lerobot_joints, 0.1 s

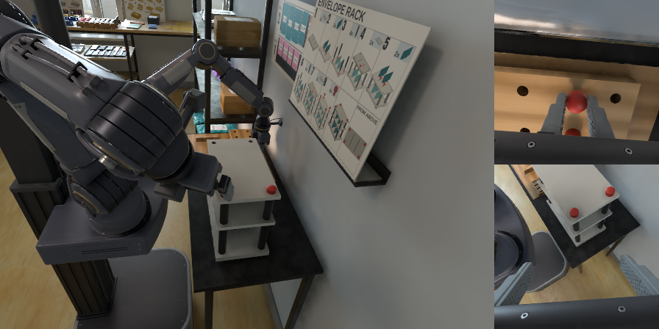R joints 39 -16 -7 94 18 98 -108, 263 -372 445, 27 52 -81, 89 -46 0, 110. L joints 18 56 15 74 -41 54 16, 573 280 62, 0 0 -100, 2 -100 0, 25. Torso joints 517. Base. Camera 250 -751 772, 21 78 -59, 98 -19 9
{"right_j1.pos": 39.0, "right_j2.pos": -15.6, "right_j3.pos": -7.1, "right_j4.pos": 94.3, "right_j5.pos": 18.0, "right_j6.pos": 98.5, "right_j7.pos": -108.4, "right_grip.pos": 100, "left_j1.pos": 18.1, "left_j2.pos": 56.1, "left_j3.pos": 14.8, "left_j4.pos": 74.4, "left_j5.pos": -40.7, "left_j6.pos": 54.0, "left_j7.pos": 16.4, "left_grip.pos": 23, "t1.pos": 517.3, "forward.pos": 0.0, "left.pos": 0.0, "turn_left.pos": 0.0}

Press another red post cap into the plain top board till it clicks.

{"right_j1.pos": 39.0, "right_j2.pos": -15.6, "right_j3.pos": -7.2, "right_j4.pos": 94.4, "right_j5.pos": 18.0, "right_j6.pos": 98.5, "right_j7.pos": -108.4, "right_grip.pos": 100, "left_j1.pos": 17.2, "left_j2.pos": 51.8, "left_j3.pos": 15.8, "left_j4.pos": 74.9, "left_j5.pos": -38.8, "left_j6.pos": 58.0, "left_j7.pos": 15.5, "left_grip.pos": 0, "t1.pos": 517.3, "forward.pos": -0.1, "left.pos": 0.1, "turn_left.pos": 0.0}
